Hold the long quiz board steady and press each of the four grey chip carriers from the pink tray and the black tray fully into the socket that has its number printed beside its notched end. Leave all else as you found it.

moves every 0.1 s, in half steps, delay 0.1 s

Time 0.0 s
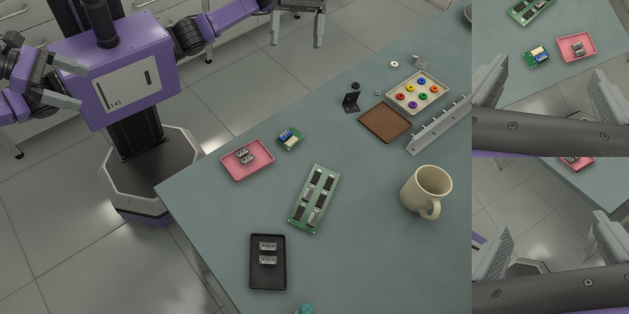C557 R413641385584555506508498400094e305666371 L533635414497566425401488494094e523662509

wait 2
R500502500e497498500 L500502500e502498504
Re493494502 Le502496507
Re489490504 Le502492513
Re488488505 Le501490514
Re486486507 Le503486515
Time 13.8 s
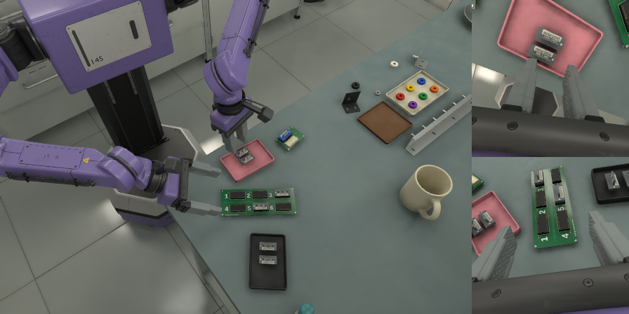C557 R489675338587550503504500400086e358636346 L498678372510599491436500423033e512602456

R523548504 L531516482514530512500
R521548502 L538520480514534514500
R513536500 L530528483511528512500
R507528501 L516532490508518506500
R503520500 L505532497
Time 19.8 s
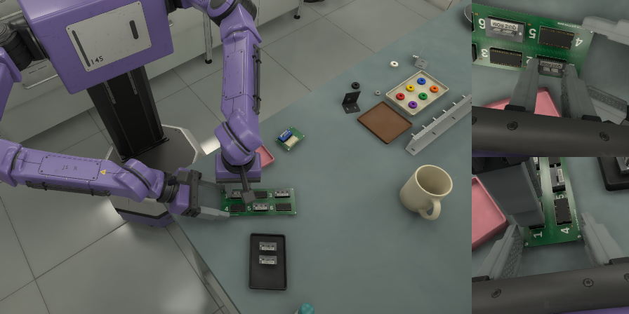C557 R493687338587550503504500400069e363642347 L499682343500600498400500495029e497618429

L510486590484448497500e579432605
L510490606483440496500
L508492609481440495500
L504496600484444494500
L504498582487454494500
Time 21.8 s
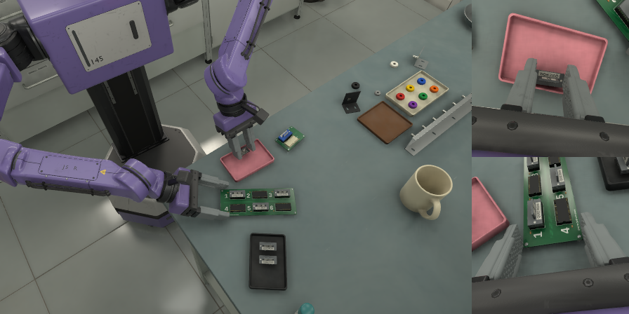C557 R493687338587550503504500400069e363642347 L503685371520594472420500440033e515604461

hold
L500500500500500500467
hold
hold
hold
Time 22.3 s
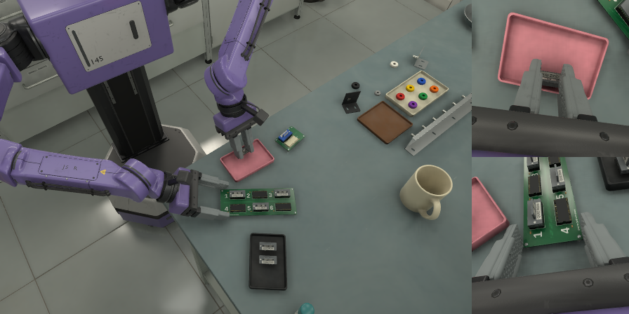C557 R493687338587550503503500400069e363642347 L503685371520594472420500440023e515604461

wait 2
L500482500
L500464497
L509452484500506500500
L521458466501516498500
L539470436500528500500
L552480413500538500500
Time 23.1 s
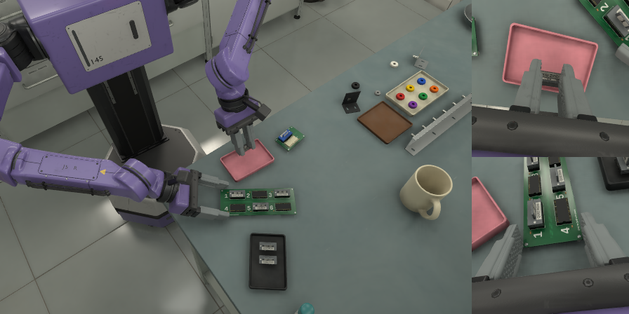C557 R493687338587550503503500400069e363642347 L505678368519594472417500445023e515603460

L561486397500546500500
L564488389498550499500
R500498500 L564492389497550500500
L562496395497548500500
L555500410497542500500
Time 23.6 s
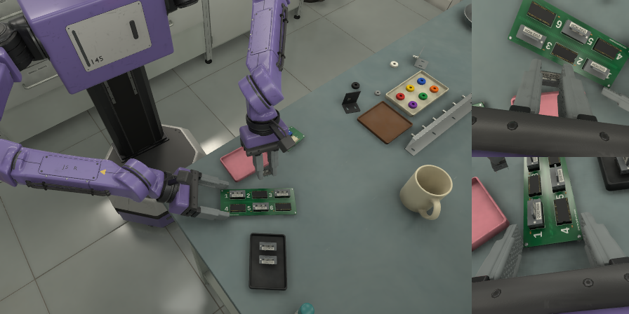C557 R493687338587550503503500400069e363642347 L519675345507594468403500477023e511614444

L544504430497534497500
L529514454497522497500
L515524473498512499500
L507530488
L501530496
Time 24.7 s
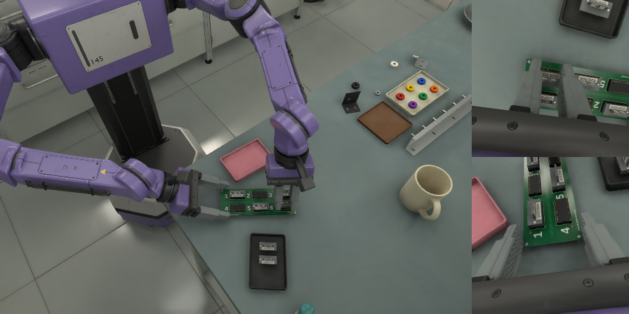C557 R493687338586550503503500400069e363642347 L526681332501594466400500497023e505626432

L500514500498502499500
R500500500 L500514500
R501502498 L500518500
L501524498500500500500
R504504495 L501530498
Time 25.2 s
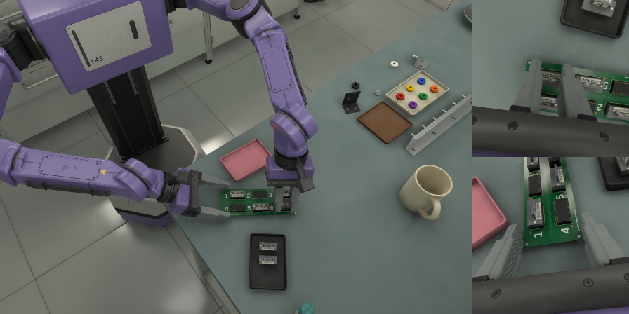C557 R493687338587550503503500400069e364642347 L526683332501594465400500497023e506627433

L503536497
R505506494 L503536497
hold
hold
hold
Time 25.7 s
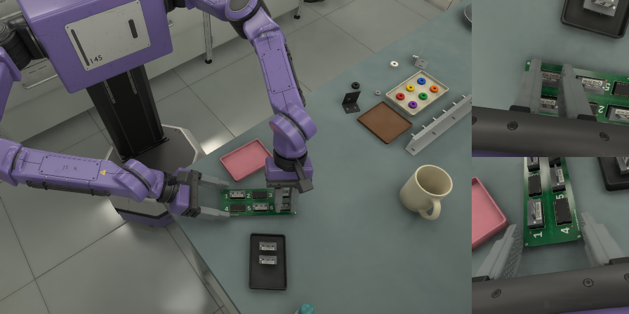C557 R493687338587550503504500400069e364643347 L526684332501593464400500497023e506628432

R503502497 L501514498502500501500
R500500500 L500500500500500500500
L500498500
L500498500500500500510
R499498502 L500498500500500500506
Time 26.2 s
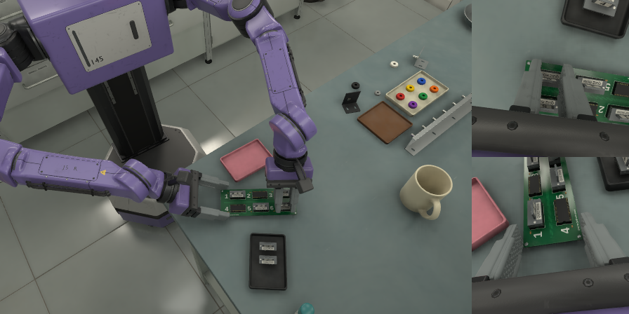C557 R493687338587550503504500400069e363642347 L526684332501593464400500497028e507627434

hold
hold
R500500500 L499498502
L500484500498500499500
L495468496496502499500
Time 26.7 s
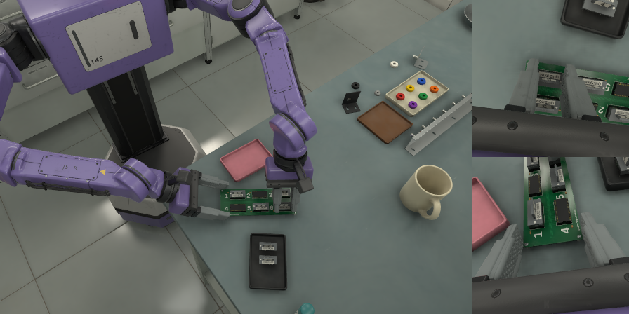C557 R493687338587550503504500400069e363642347 L526683332501593464400500497029e507626434

L485462477482504500500
L470466459466508500504
L460476442452512501500
L455482439449514502500
L460488445453512503500
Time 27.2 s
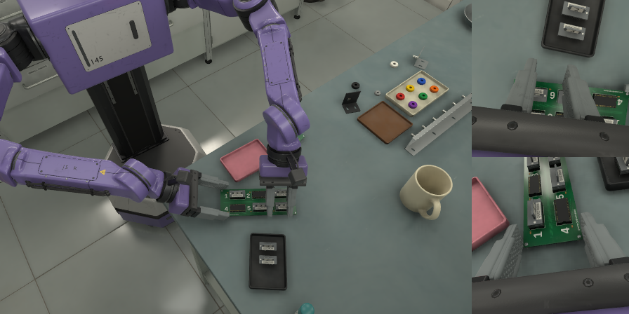C557 R493687338587550503503500400069e363642347 L520677324498582443400500503033e511626438

L468490457462510502500
L479496475476506503500
hold
L497500497496500502500
L500500500
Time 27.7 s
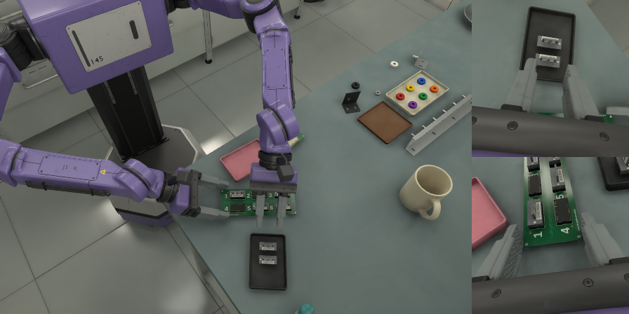C557 R493687338587550503504500400069e363642347 L516676318494571430400500508033e513629440

hold
L501500496
L499504476500498500500
L499512455500496500500
L497524448500494500500
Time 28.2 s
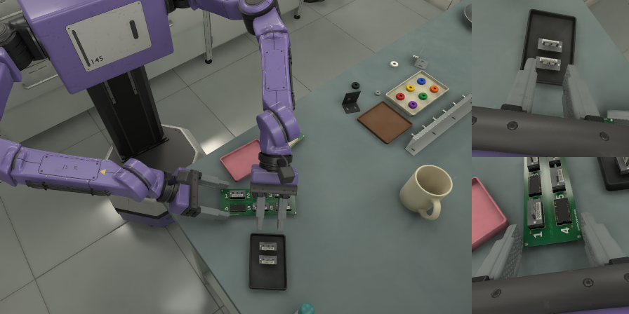C557 R493687338587550503503500400069e363642347 L516676315495571429400500507033e511631436

L497534453
L499536470
L500532487498498499500
L500520497
L500510500
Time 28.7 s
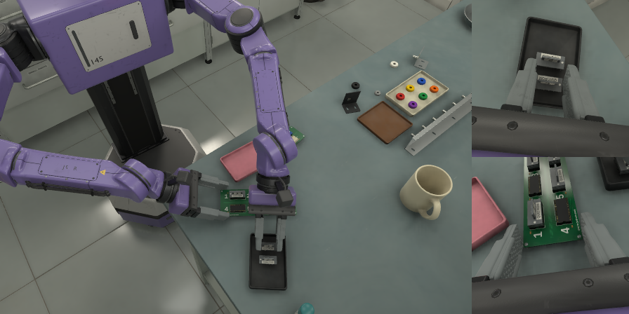C557 R493687338587550503503500400069e363642347 L516683308497571429400500504033e504637430

hold
hold
hold
L499500502500500500467
hold
L500500500
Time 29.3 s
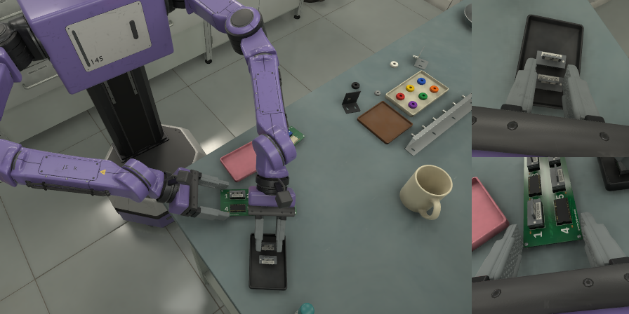C557 R493687338587550503503500400069e363642347 L516684308497571429400500504024e504637430

hold
hold
hold
L499482502
L497464503
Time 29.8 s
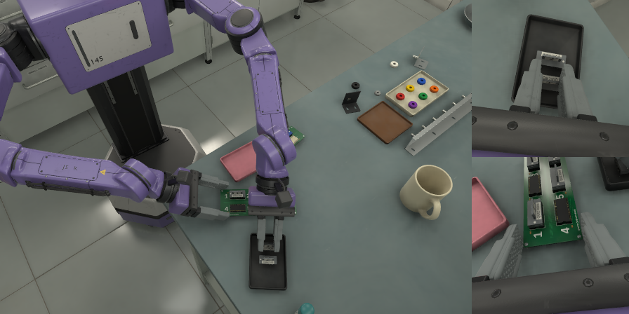C557 R493687338587550503504500400069e363642347 L516683308497571429400500504023e504637430

L493452512
L482454527500498500500
L466464550500496500500e540432552
L449474570500494500500e543420567
L439484585502494501500
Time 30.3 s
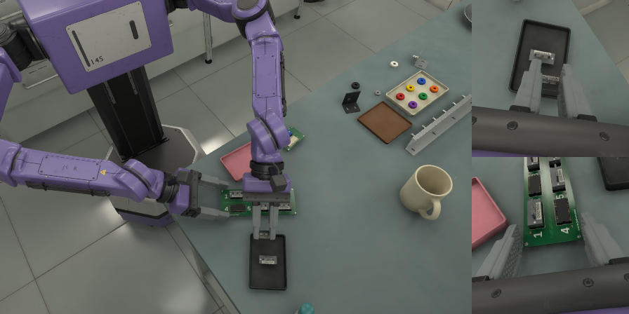C557 R493687338587550503504500400069e363642347 L511674315499570429400501502023e510625438

L439492587502494501500
L447498575502494501500
L457506560
L472518539
L485526521502498501500
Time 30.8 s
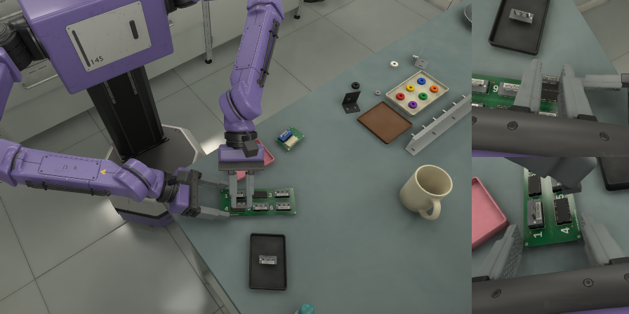C557 R493687338587550503504500400069e363642347 L500674331501570429400500498023e515613449

L494532508
L499528502
L500520500
hold
hold
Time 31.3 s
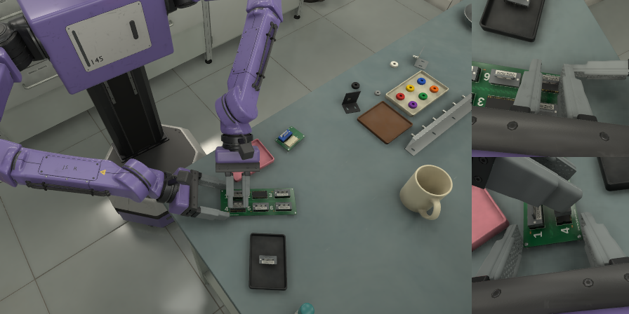C557 R493687338587550503504500400069e363642347 L499680332502570429400500497023e515615449

hold
L500504500
L498510499500500497500
L500512500
L499512502
R501500498 L500516500
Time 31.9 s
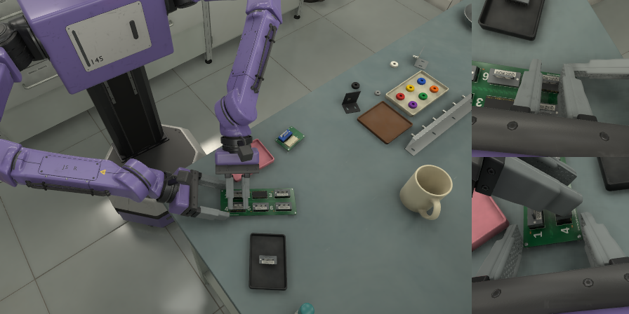C557 R493687338587550503503500400069e363642347 L499681331503570429400501497023e515615448

R501502498 L500524500
R503502497 L500530497502500501500
R504504495 L501536496
L501534496
hold
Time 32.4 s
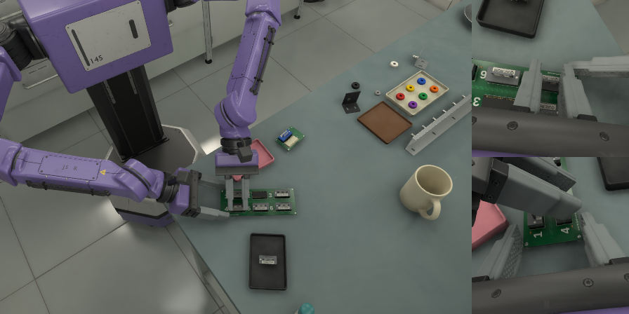C557 R493687338587550503503500400069e364643347 L499683331503569428400501497023e515616447

hold
R503502500 L501514498503500500500
R502500501 L500500500500500500500
L500498500
R500498503 L498498499500500500510
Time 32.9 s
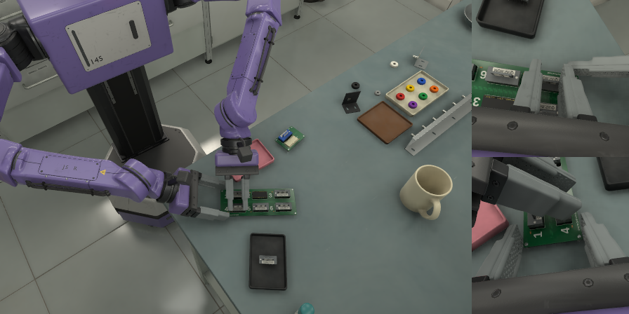C557 R493687338587550503503500400069e363642347 L499683331503569428400501497023e515616448

L498498499500500500506
R499498502
hold
L500496500
R500500500 L500484500
L504470495
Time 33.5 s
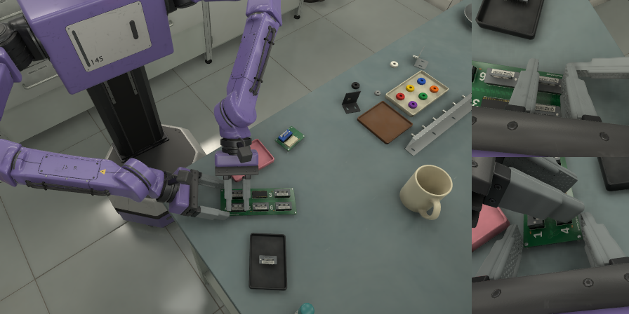C557 R493687338586550503504500400069e363642347 L499683331503569428400501497029e515615448

L517468480500502500500
L531478460500504500504
L549490439500506500500
L558494426499508502500
L560496425
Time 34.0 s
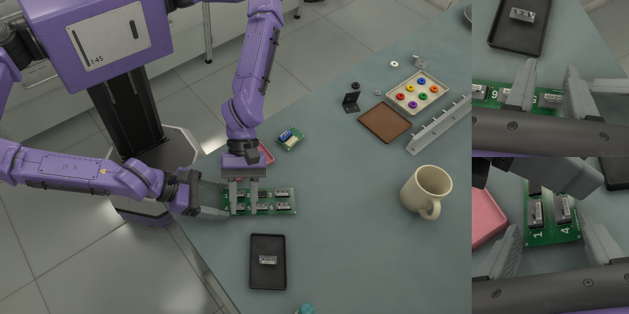C557 R493687338587550503504500400069e363642347 L505677324501569428400501500033e513621443

L555498431497506500500
L544500445497506500500
L533500457
L521500476
hold
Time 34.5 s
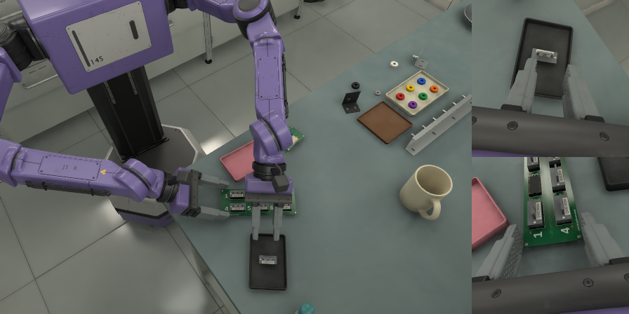C557 R493687338587550503504500400069e363642347 L515677311497569427400500504033e508632433

hold
L500500500
hold
L498500496497500500500
L498500477489500501500
L498504456480500502500
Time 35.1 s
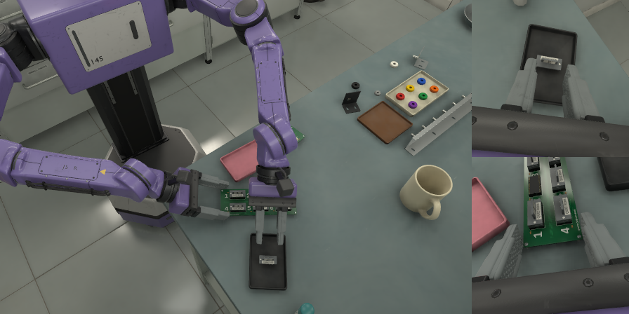C557 R493687338587550503504500400069e363642347 L516677309497568426400500504033e507633433

L499516452479500500500
L499528460482500500500
L501532477487500500500
L501528490
L501516498
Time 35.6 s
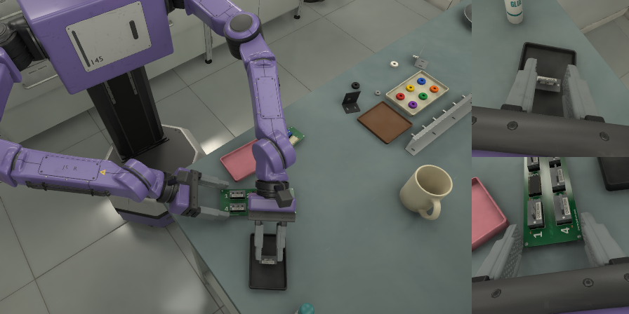C557 R493687338587550503504500400069e363642347 L515682301496558418400500504033e503642428

L500508500
hold
hold
hold
L499500502500500500467
hold
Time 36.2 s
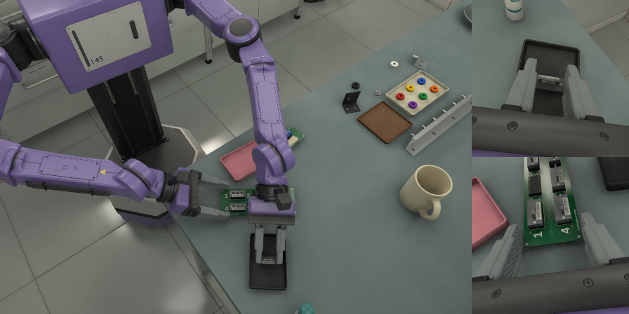C557 R493687338587550503503500400069e363642347 L515683301496557418400500504033e503642428

hold
hold
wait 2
L500482500
L500464503
L498452514
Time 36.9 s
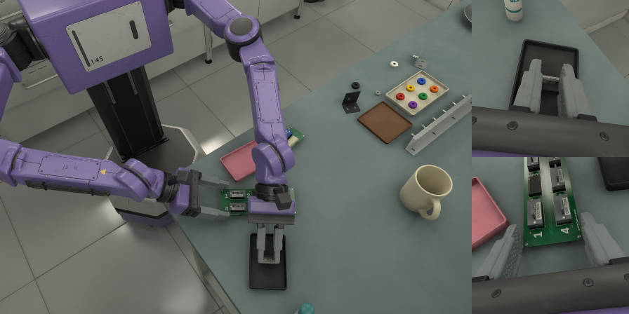C557 R493687338587550503504500400069e363642347 L515681301496557418400500504023e503641429

L497456534500498500500
L495468561500496500500
L493478589500496500500
L491486610500496500500e562414600
L489490622502496501500
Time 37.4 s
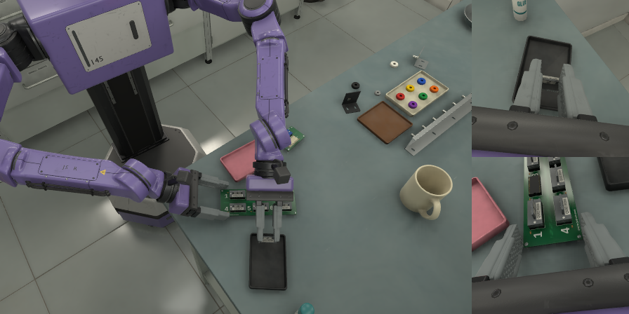C557 R493687338587550503504500400069e363642347 L515674315499556417400501501023e515627443

L489494619502494501500
L490498612
L489502593502496501500
L491508573
L493518546502498501500
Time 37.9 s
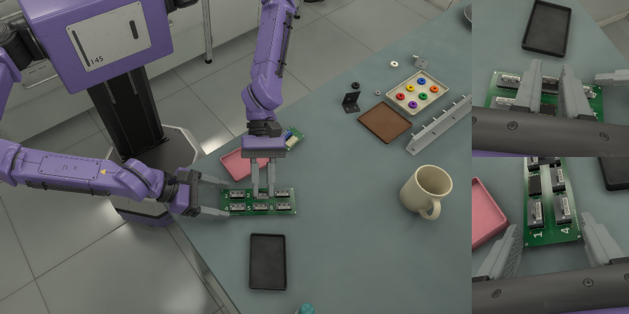C557 R493687338587550503503500400069e363642347 L513673338502556417400500498023e522615462

L498528524
L499532510
L500528503
L500518500
L500508500
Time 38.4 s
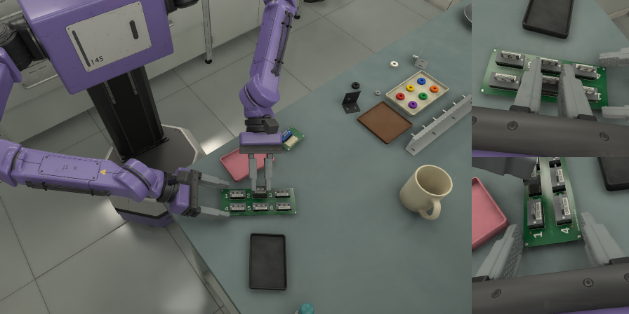C557 R493687338587550503504500400069e363642347 L512679341502557418400500497023e524618464

hold
hold
hold
L500504500
L500510500
L500512500
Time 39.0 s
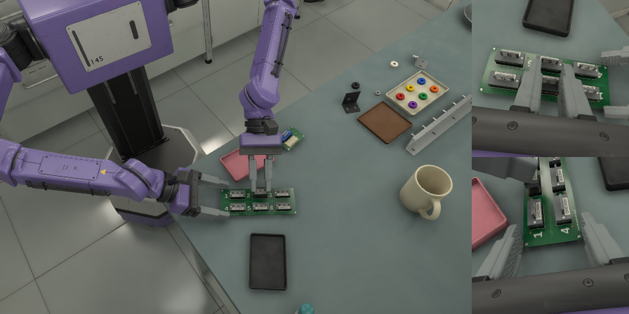C557 R493687338587550503504500400069e363642347 L512680341502557418400500497023e524619464

L500512500
R501500498 L501516498
R501502498 L501524498
R503504497 L503530497501498498500
R504504495 L503536497
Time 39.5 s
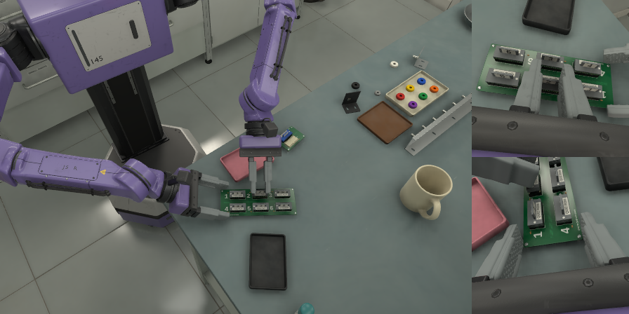C557 R493687338587550503503500400069e364642347 L512682341502556417400500497023e525622464

L503534497
L503530497
hold
R505504497
hold
L503526497
R503502500 L501514498503500500500
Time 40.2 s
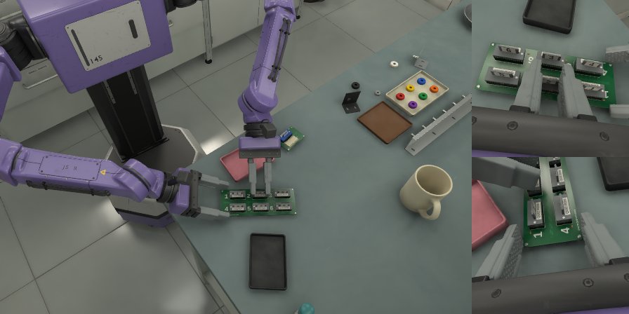C557 R493687338587550503503500400069e364643347 L512683341503555417400501497023e525623463

R500500500 L500500500500500500500
R499498502 L500498500
R499498502500500500516 L500498500500500500510
L500498500500500500506
hold
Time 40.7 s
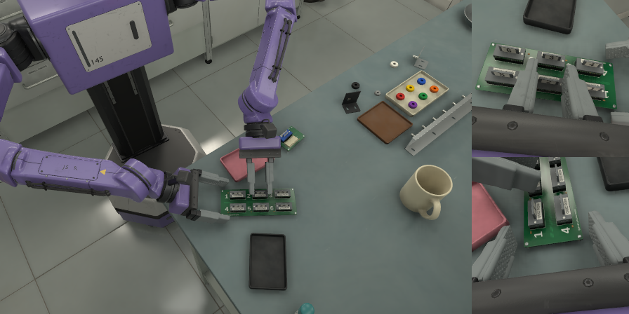C557 R493687338587550503503500400085e363642347 L513682341503555417400501497029e525623464

R500500500
R500498500 L500498500
R500486500 L498482499500498500500
R494470500 L498466499501492498500
R477460499 L497464497503474500500
R452458498 L497474497507454501540
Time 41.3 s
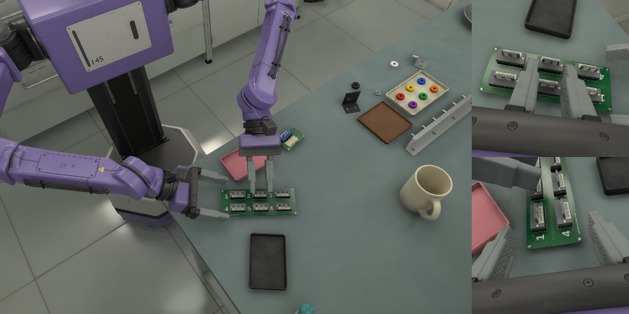C557 R492683338587550503503500400085e362640346 L513678341508556417400501491029e525620464

R424464496 L497482495507434504540
R403468494 L496484492507422504540
R389472495 L496486492509416505517
R386472495 L497486495509414505500
R395474498 L495488496508414506500
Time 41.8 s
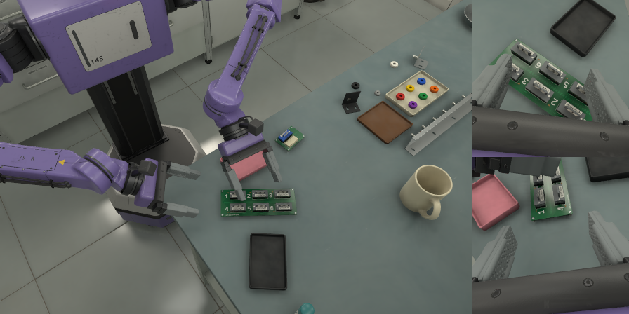C557 R471675337587550502503499400085e341637348 L512675339547562437420500440087e514614448

R408476498 L496492499508414506500
R428482499 L496494499506414508500
R444488498 L494496500505414510500
R469494500 L493498499504420511500
L492498501502428510500
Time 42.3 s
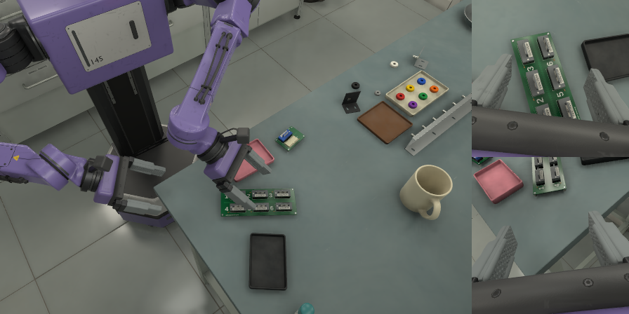C557 R455671337587550502503499400085e326638353 L511673339571568479472500404087e494615429

R499498502 L493500499502442507500
L494500500500456506500
L496500499500474503500
hold
hold
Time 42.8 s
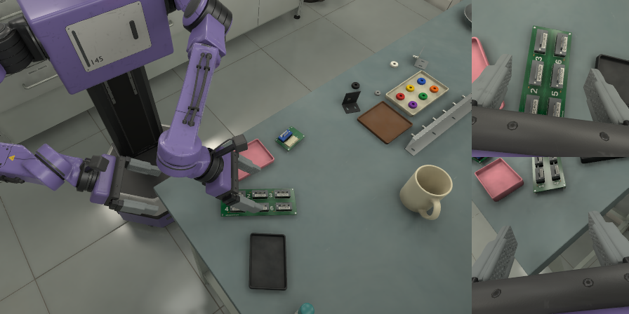C557 R455671337587550503503500400085e326638353 L510673338571571502503500400087e481622420

hold
L510520501
L518540500
L521556500
L516556500
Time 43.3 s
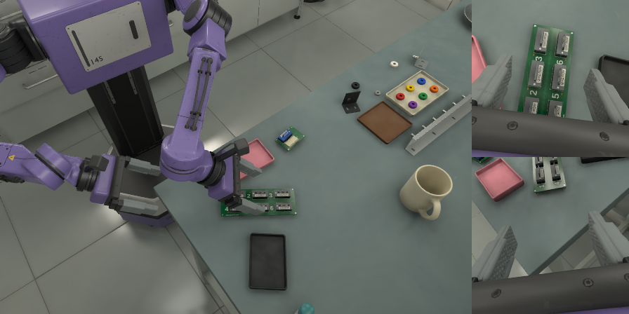C557 R455671337587550503503500400085e326638353 L512679339571571502503500400087e482625419

L507544501
L502532501
L500524500
L500522500
hold
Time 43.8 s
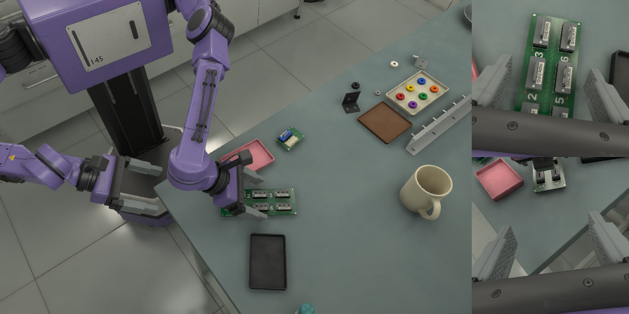C557 R455671337587550503503500400085e326638353 L513687339571571502503500400087e483629419

hold
hold
L500500500500500500460
L500500500500500500460
L500500500500500500460
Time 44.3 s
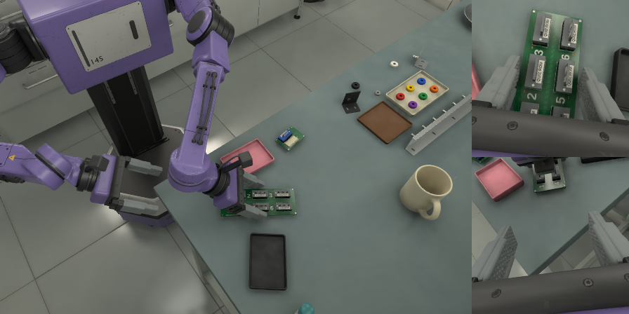C557 R455671337587550503503500400085e326638353 L513687338571571502503500400070e483630419

L500500500500500500490
L500500500500500500490
L500500500500500500490
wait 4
L503482500500506500500
L507466501500512500500
L521456500500532500500
L533462501500552500500
L543468499499570502500
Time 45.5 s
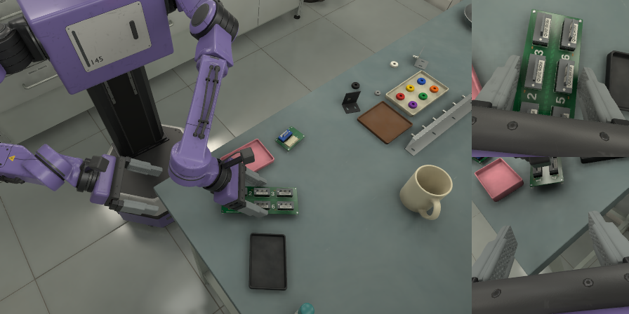C557 R455671337587550503503500400085e326638353 L515682338571570494491500400069e491622424

L547472500499580502500
L547476500500586503500
L546480502500590500500e601490606
L546486502500590500500
L546494502500590500500
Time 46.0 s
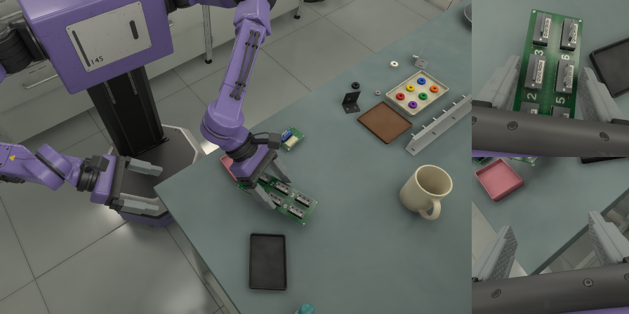C557 R455671337587550503503500400085e326638353 L525677338553571454434500425069e514617446

L546500502499590502500
L547506503499588502500
L547508503499584502500
L544510503498578499500
L543514505498576499500
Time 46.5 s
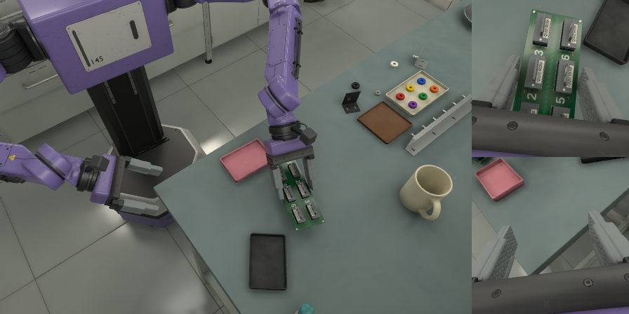C557 R455671337587550503503500400085e326638353 L535677339513572431402500481069e525628460

L542520506498576499500
L539524507499572502500
L533524504499566502500
L524522502499552502500
L516522503497536500500
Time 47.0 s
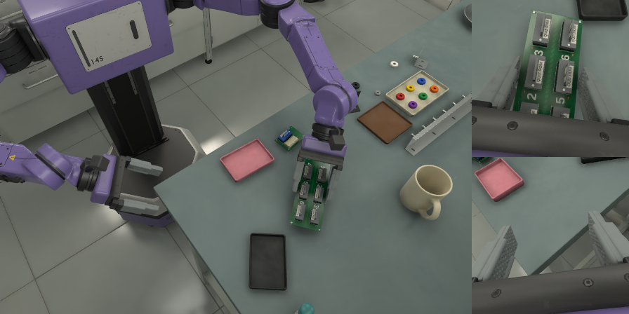C557 R455671337587550503503500400085e326638353 L543682340475571434406500535069e522640451

L509524502498522499500
L503524503
L502520501
hold
L500504500
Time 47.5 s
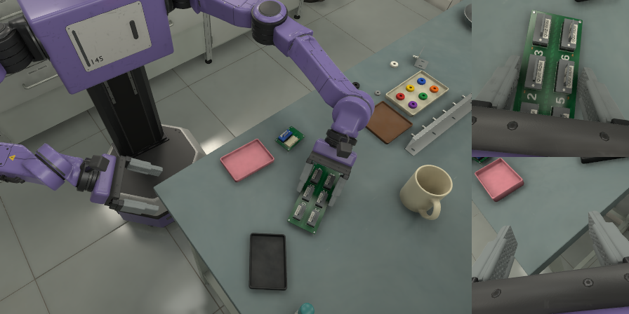C557 R455671337587550503503500400085e326638353 L545687340467571438412500547070e519643446

hold
hold
hold
L500502500500500500517
hold
hold
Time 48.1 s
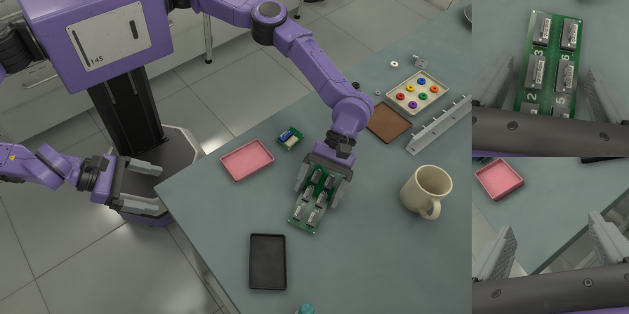C557 R455671337587550503503500400085e326638353 L545687340467571437412500547086e519643446

hold
L500496500
L500478500
L500458503
L500440513
L498432527
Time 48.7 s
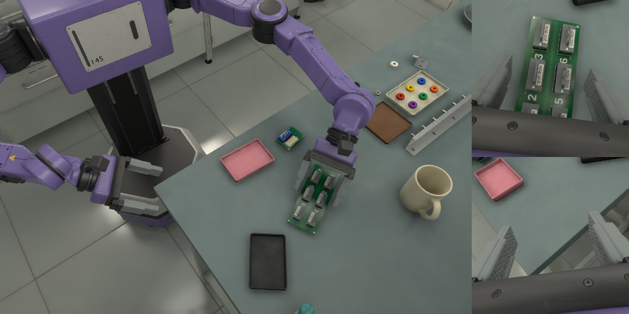C557 R455671337587550503503500400085e326638353 L545682341467571438412500547086e520640447

L497428550
L496430567
L496440570
L496452557
L496474533
